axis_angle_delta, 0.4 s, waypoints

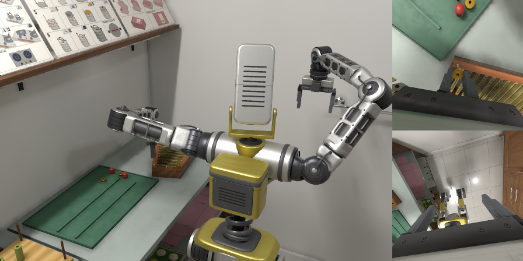R 376 -148 434, 0 0 -100, 0 -100 0, 110. L 257 548 120, 0 0 -100, 87 50 0, 23. Base. Camera -1030 -328 960, 81 41 -42, 44 -90 -1

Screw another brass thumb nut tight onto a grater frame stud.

right position: 0.0 -0.1 0.0
left position: 0.0 0.0 -0.6; rotation: -0.01 -0.57 0.82 0.2; gripper: 0.0
base: 0.0 0.0 0.0
